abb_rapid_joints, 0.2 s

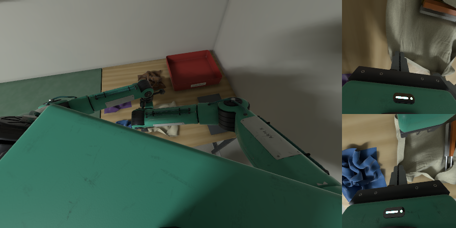R joints 58 -17 -112 78 46 -71 81, 362 257 49, 22 13 -97, 49 -87 0, 2. L joints 27 45 -55 99 48 -81 -16, 483 280 26, -2 -1 -100, -87 -50 2, 2. Torso joints 788. Base. Head 18 62. Camera 116 23 780, 44 14 -88, 31 -95 0
T_ROB_R: MoveAbsJ [58.5,-16.8,-112.1,78.4,46.4,-70.6,80.6], vmax, fine, tool0;
T_ROB_R: g_MoveTo 1.9;
T_ROB_L: MoveAbsJ [26.6,45.0,-55.4,99.0,48.5,-81.0,-16.1], vmax, fine, tool0;
T_ROB_L: g_MoveTo 1.8;
Set_torso [788.2];
Set_base [0.0,0.0,0.0];
Set_head [18.0,62.0];

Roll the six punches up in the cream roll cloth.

T_ROB_R: MoveAbsJ [59.6,-16.2,-110.9,80.2,47.6,-72.1,80.4], vmax, fine, tool0;
T_ROB_R: g_MoveTo 2.5;
T_ROB_L: MoveAbsJ [27.2,46.3,-54.6,100.3,50.7,-82.3,-17.0], vmax, fine, tool0;
T_ROB_L: g_MoveTo 1.0;
Set_head [17.9,62.0];
